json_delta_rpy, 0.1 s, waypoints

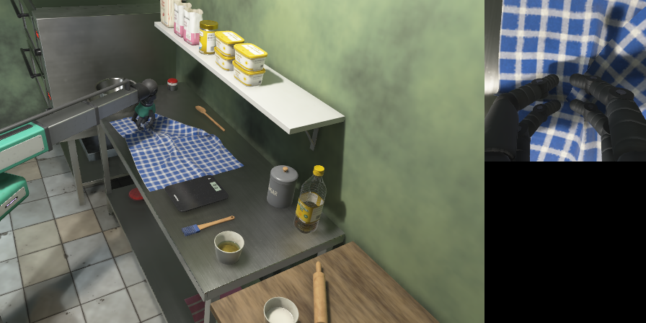R 252 884 41, -27 18 -95, 52 85 2, 12, tips 18 -15 146, 18 13 146, -18 13 146, -18 -14 146. Camera 1059 -688 1039, -15 81 -56, 97 24 9

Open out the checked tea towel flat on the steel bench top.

{"arm": {"position": {"x": 0.0, "y": 0.2, "z": -0.1}, "rotation": {"roll": 0.5, "pitch": -0.7, "yaw": 0.0}, "grip": 0.12, "thumb": {"thumb_x": 0.0, "thumb_y": -1.3, "thumb_z": 0.5}, "index": {"index_x": 0.0, "index_y": 2.6, "index_z": 0.9}, "middle": {"middle_x": 0.0, "middle_y": 2.3, "middle_z": 0.9}, "ring": {"ring_x": 0.0, "ring_y": -2.2, "ring_z": 0.8}}}
